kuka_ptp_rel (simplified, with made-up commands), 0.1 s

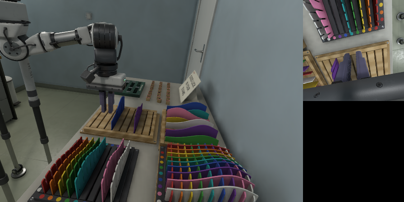R joints -22 103 87 94 77 92 18, 720 -234 126, 1 0 -100, -100 2 -1, 12. Torso joints 567. Base. Camera 885 -706 397, -4 90 -43, 99 9 10

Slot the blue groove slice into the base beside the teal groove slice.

PTP_REL {A1 -4.16, A2 -0.10, A3 -0.61, A4 2.33, A5 -0.08, A6 0.03, A7 1.76}
